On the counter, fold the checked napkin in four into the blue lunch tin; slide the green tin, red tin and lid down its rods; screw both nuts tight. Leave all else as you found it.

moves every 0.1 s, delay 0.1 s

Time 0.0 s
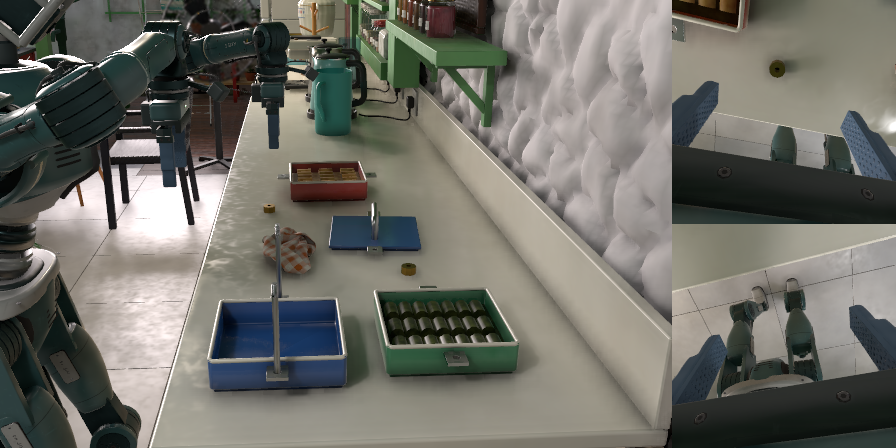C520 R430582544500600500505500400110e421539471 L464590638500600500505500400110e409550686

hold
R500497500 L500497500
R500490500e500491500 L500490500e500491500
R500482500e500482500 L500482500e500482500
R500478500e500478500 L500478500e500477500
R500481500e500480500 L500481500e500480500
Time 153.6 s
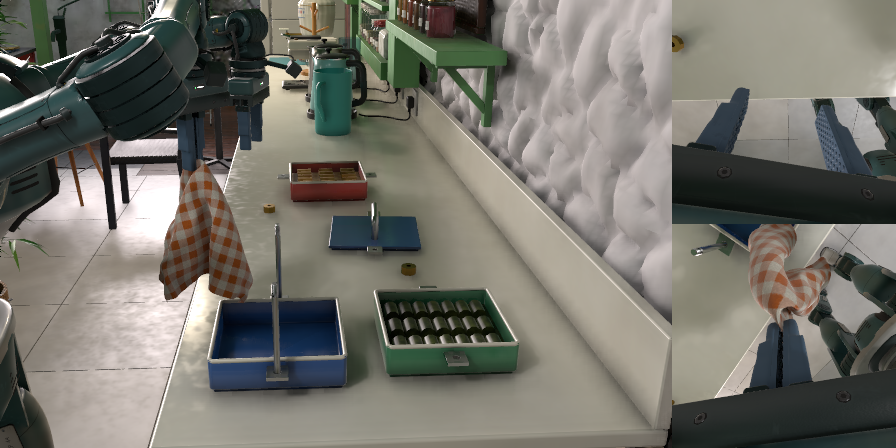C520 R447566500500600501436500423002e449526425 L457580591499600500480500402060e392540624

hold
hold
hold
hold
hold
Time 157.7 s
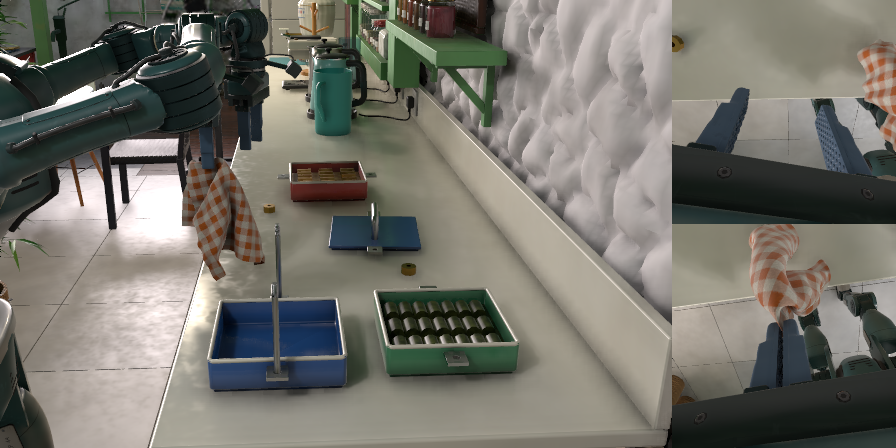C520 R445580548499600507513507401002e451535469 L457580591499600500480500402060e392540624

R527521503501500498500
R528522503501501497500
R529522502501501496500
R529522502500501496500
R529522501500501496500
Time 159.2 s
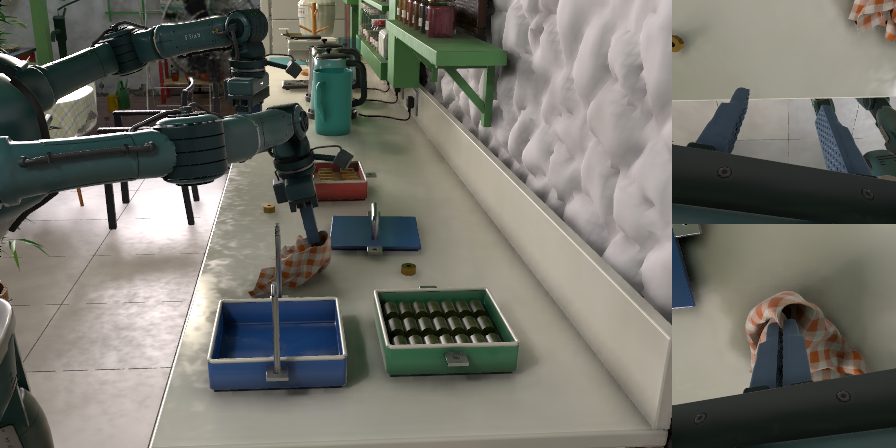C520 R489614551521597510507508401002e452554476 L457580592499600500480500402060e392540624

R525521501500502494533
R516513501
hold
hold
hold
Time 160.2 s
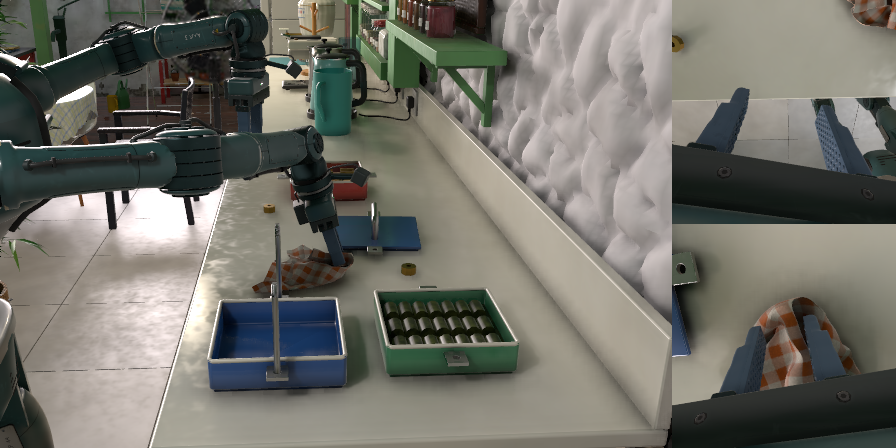C520 R498620551528596509505507400035e450558480 L457580592499600500480500402060e392540624

R476467487498500507500 L495506495500497500500
R466472480497500508500 L493511491500495500500
R457474475497500510500 L490515488500494500500
R451477472497500510500 L488518486500493500500
R449480472497500510500e506485471 L487518484499492500500
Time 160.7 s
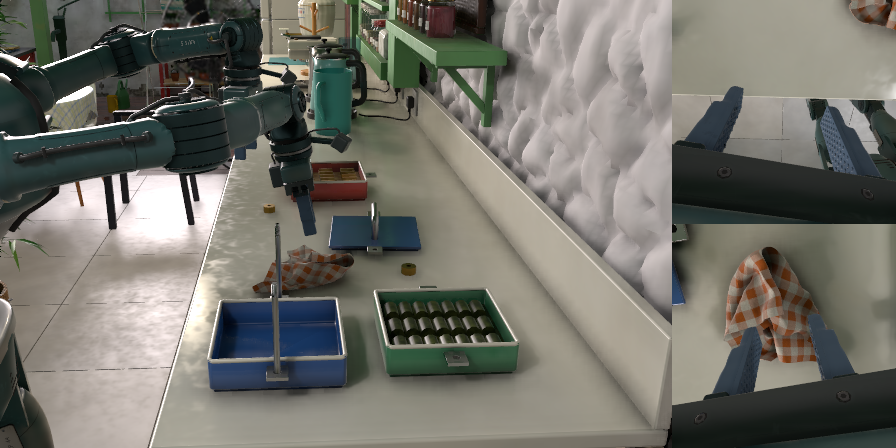C520 R484604543516599505505504400047e454547468 L454585588499600500486500401070e390542625

R448487475497499510500e504488475 L488520481499492500500
R448493479498500509500 L489521479500492500500
R447501483498500507500 L490523475500492500500
R451505486499500505500 L491522474500493500500
R469504492 L495514483500496500500
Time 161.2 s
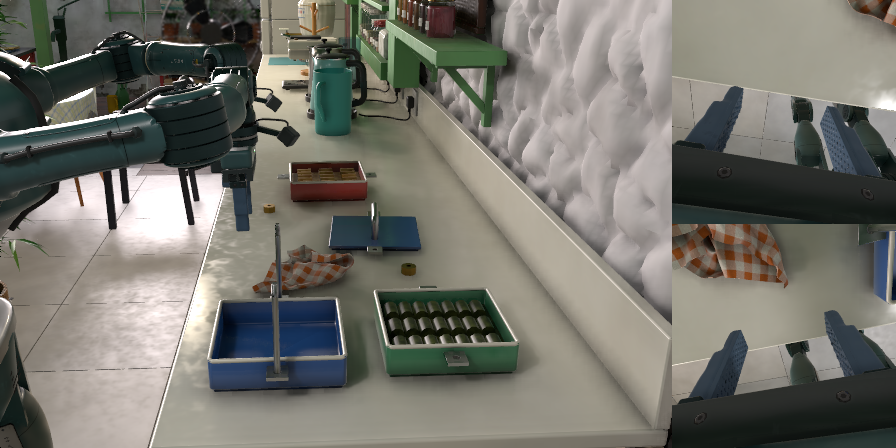C520 R457598531503600501505501400070e456542455 L448595578500600500501500400070e391545625

R488502497
hold
L500500501
hold
R500500500500500501500
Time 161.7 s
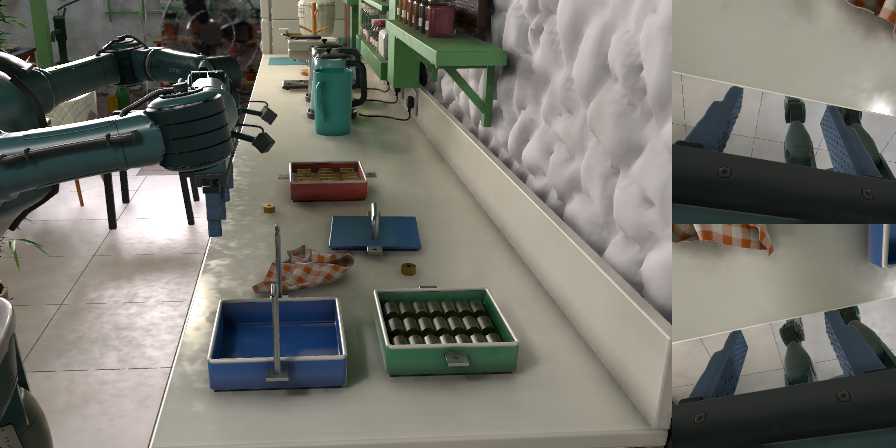C520 R449599529500600500505500400070e457543454 L446599573500600500505500400070e392546624

L506500504500492500460
R500500500 L517502511500478500500
L525503516500468500500e508499495
L528504516500465500500e509497494
L528504513500465500500
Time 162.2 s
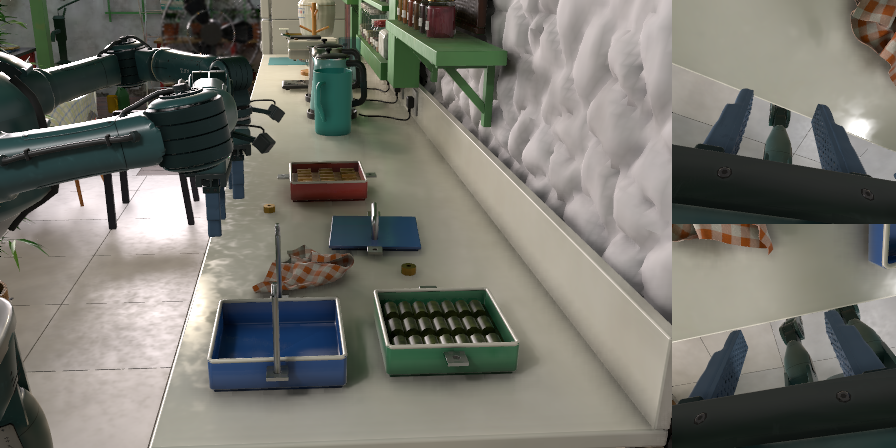C520 R449599529499600500505500400070e457543454 L452600577499600500531500405049e394546623

L527504508500465499500
L527507503501465499500
L527508499501465500500
L527509496500465500500
L526509494500466499500
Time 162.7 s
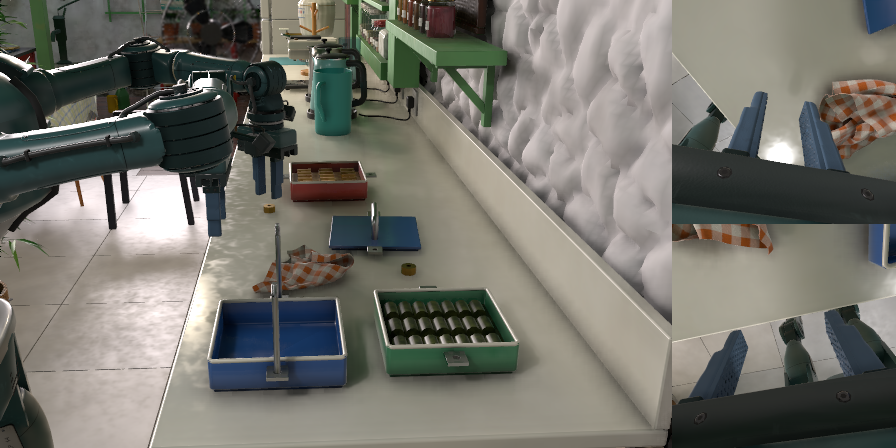C520 R449599529500600500505500400070e457543454 L467603581499600500582501443030e403546617

L524512492500467499500
L520517488500468499500
L515524484500471499500
L510530479500474500500e515508484
L505526481500481500500e512507487
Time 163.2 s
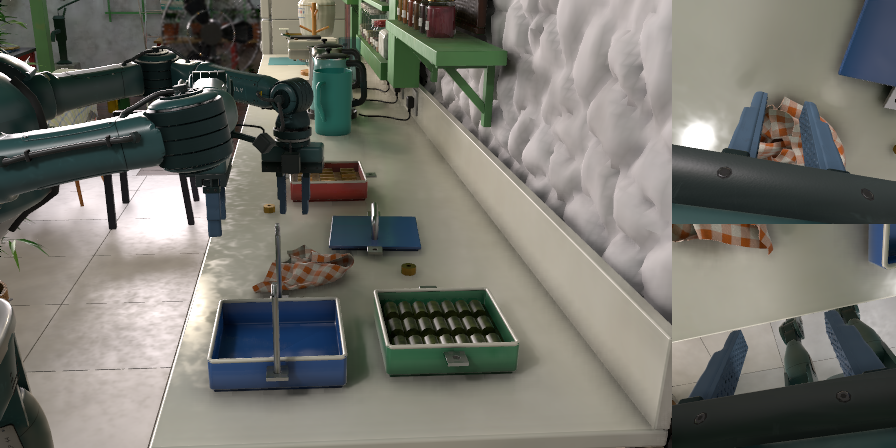C520 R449599529500600500505500400070e457543454 L478611575499600500600501498030e412550609

L502513489500491499500
hold
hold
L500499501500500500500
L501503500500504500510
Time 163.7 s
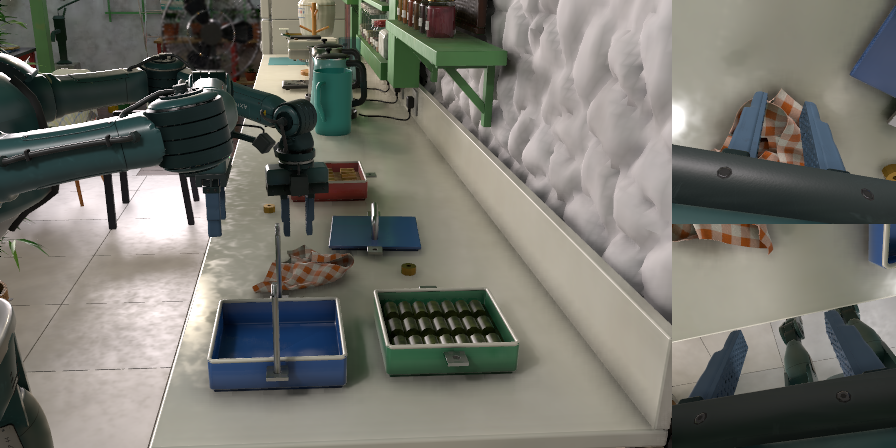C520 R449599529500600500505500400070e457543454 L480618570500600499599500516030e415552606

L501508500500511500500
L500513499500514500500
L500515499500514500500
L500516498500510500500
L500517498500505500500
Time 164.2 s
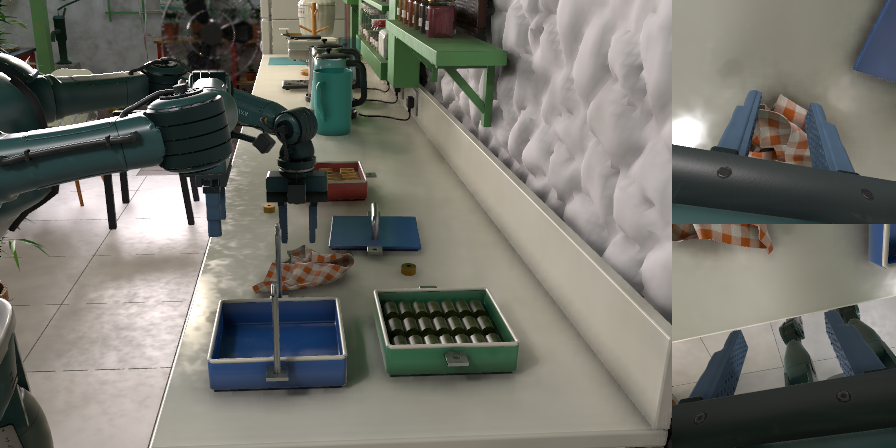C520 R449599529499600500505501400070e457543454 L480622570500600499600500499040e415555605

L500517499
L500514499
L500509500
L500505500
hold
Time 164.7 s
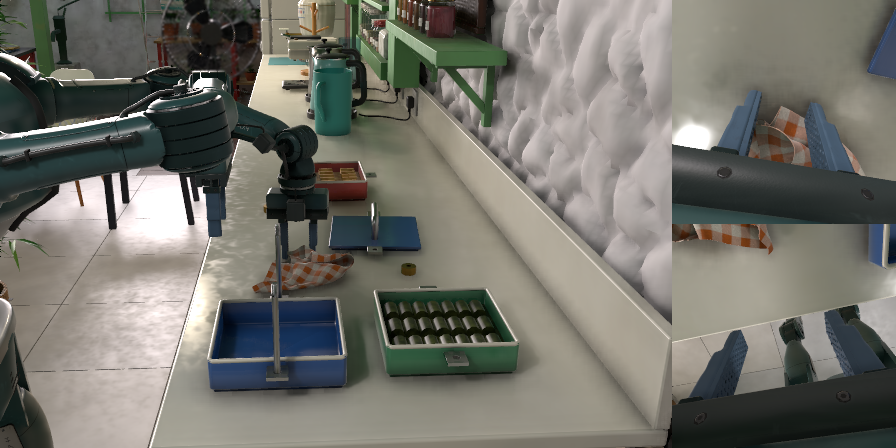C520 R449599529499600500505501400070e457543454 L480630569500600499600500494040e416558604

hold
L500500500500500500490
L500500500500501500490
L500500500500500500490
L500500500500500500470
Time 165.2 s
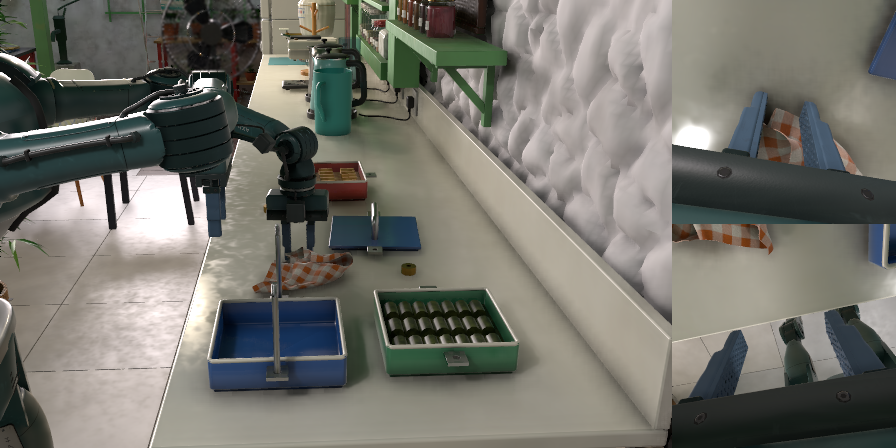C520 R449599529499600500505501400070e457543454 L480630569500600499600500494026e416558604

hold
hold
hold
hold
hold
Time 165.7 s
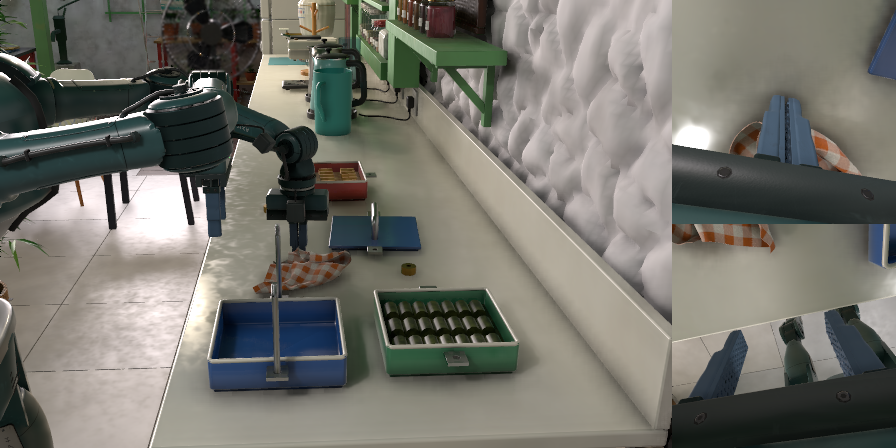C520 R449599529499600500505501400070e457543454 L480630569500600499600500494002e416558604

hold
L499499502
L497495507
L495492511
L493491512500501500500
L492491513
L490491515500502500500
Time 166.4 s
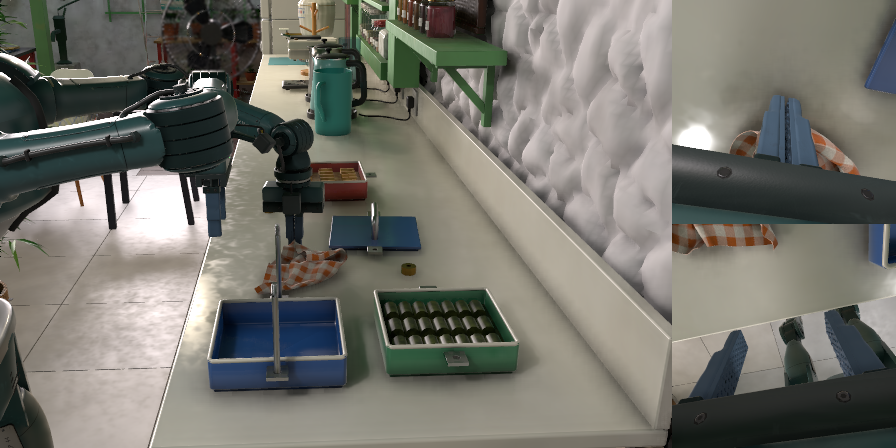C520 R449599529499600500505501400070e457543454 L478627574500600499600500493002e413557607

L489491516500503501500
L488492516500504501500
L491493512500503500500
L495497506
L499499502
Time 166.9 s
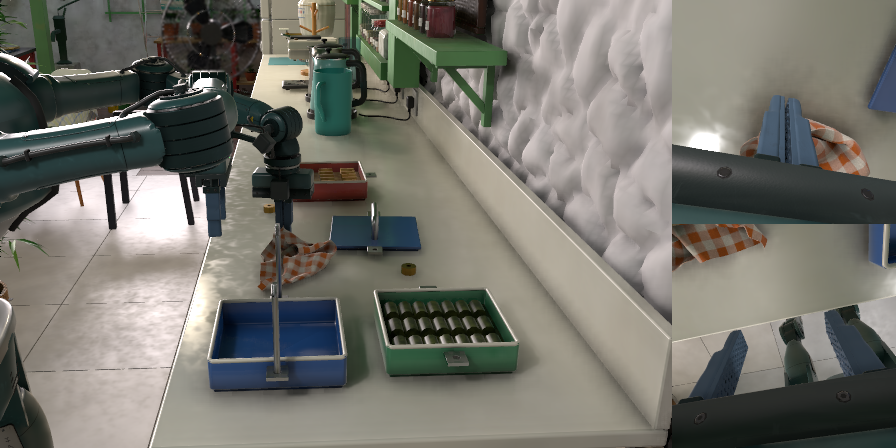C520 R449599529499600500505501400070e457543454 L472623581500600499599500488002e407555614

hold
hold
hold
hold
L497507503
L495513506500500500538
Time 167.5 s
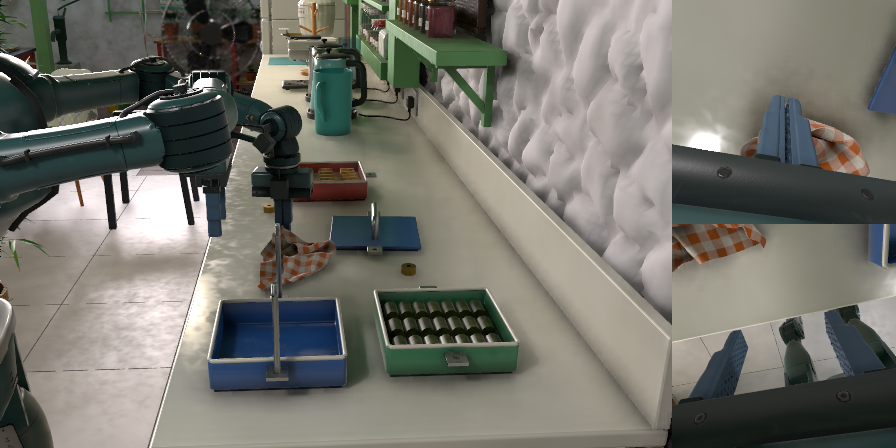C520 R449599529499600500505501400070e457543454 L472623581500600500599500488002e407555614

L496510505
hold
hold
hold
hold
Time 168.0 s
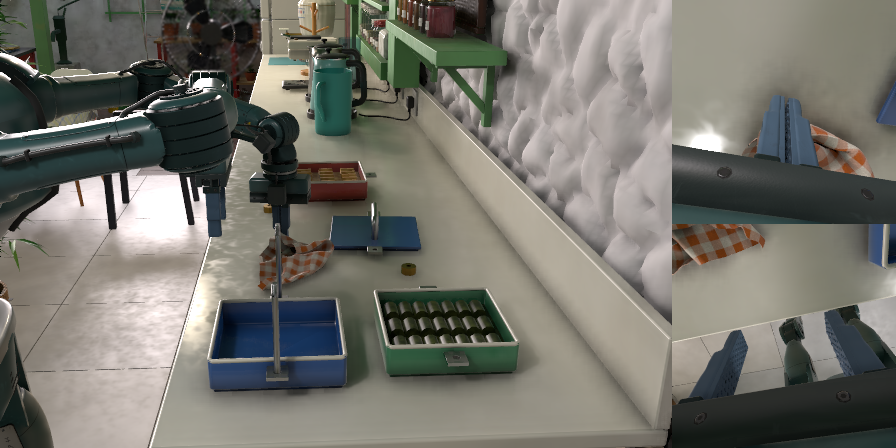C520 R449599529499600501505501400070e457543454 L471626583500600500599500488006e406556615

hold
L500501500
hold
hold
L500498500
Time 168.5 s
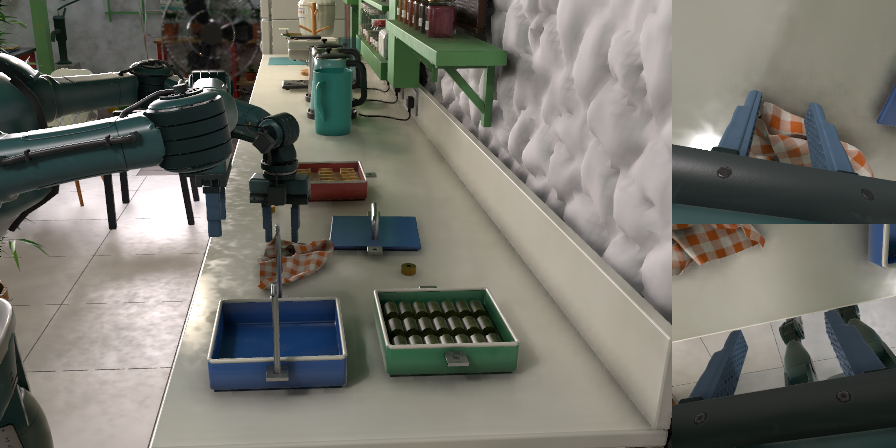C520 R449599529499600500505501400070e457543454 L471626583500600500599500488040e406556615

L499489500
L499479500
L499474500
L499475500
L499485500
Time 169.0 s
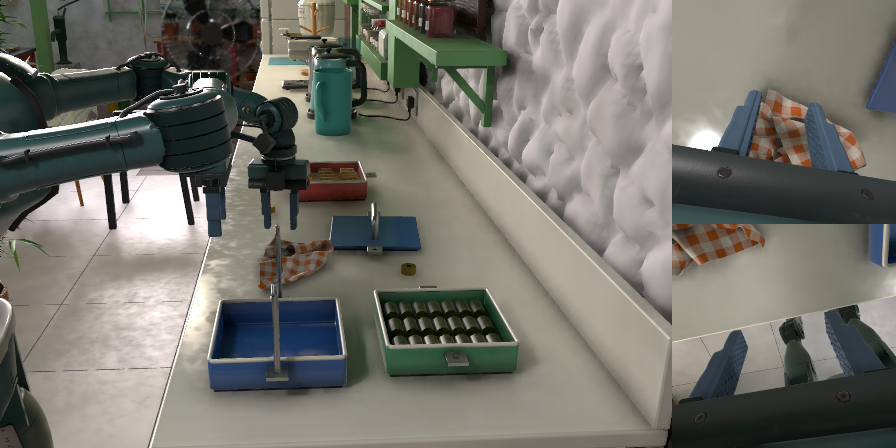C520 R449599529499600500505501400070e457543454 L471618583500600500599500488040e405553616

L500495500
L500500500
hold
L500501497500500500492
L502504487500497500500
L503508475500495500500
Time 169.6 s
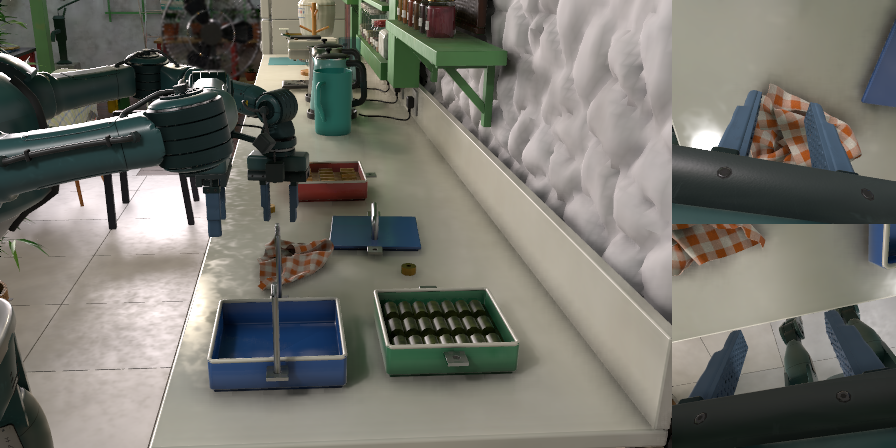C520 R449599529499600500505501400070e457543454 L470615582500600500599500488040e405552616

L504510472500494500500
L503511475500495500500e513501488
L502513484500496500500
L501515491
L501517496500499500500
